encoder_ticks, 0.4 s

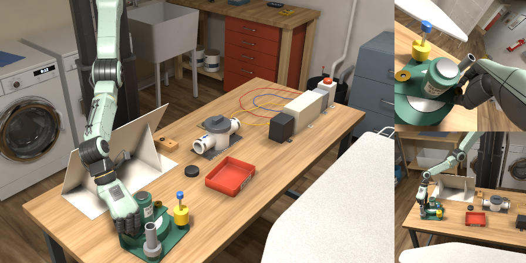R joints 29 39 42 25 -54 -47, 727 -265 925, -4 -1 -100, 99 13 -4, 8, tips 17 37 149, 24 76 151, 9 53 84, -14 50 76. Torso joints 831. Base. Camera 1600 -532 1819, -73 43 -53, 51 86 -1
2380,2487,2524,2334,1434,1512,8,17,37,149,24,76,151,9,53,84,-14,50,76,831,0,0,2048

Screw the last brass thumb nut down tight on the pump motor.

2380,2487,2525,2332,1432,1514,16,20,32,148,22,81,151,9,53,84,-14,50,76,831,0,0,2048
